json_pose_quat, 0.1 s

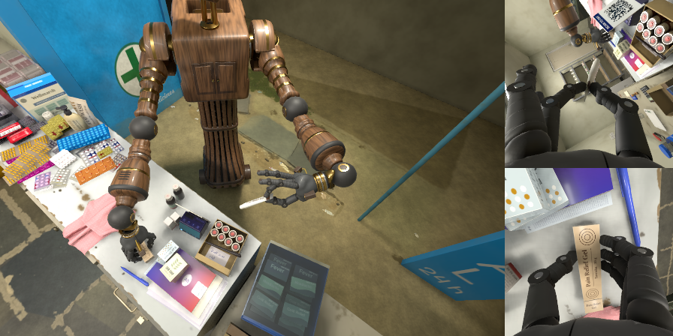R 798 -353 25, 22 -3 -97, 55 -82 15, 31, tips 0 -25 145, 23 24 147, 0 23 146, -23 23 146. L 772 127 333, 7 -96 -28, 45 28 -85, 2, tips 0 9 144, 23 -82 144, 0 -10 145, -23 -82 144. Camera 1049 -4 978, -51 12 -85, 15 99 5
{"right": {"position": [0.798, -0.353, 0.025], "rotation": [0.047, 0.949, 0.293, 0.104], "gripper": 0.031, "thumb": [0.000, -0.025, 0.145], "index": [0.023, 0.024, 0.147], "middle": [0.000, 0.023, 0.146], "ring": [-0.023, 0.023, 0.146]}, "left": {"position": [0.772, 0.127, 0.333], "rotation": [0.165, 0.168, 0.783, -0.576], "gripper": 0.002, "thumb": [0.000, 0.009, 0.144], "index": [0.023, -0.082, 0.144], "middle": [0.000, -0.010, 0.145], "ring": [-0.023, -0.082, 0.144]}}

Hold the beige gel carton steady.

{"right": {"position": [0.797, -0.353, 0.038], "gripper": 0.017, "thumb": [0.000, -0.015, 0.142], "index": [0.023, 0.018, 0.146], "middle": [0.000, 0.017, 0.145], "ring": [-0.023, 0.019, 0.145]}, "left": {"rotation": [0.165, 0.167, 0.783, -0.576], "gripper": 0.000, "thumb": [0.000, -0.001, 0.139], "middle": [0.000, 0.004, 0.139]}}
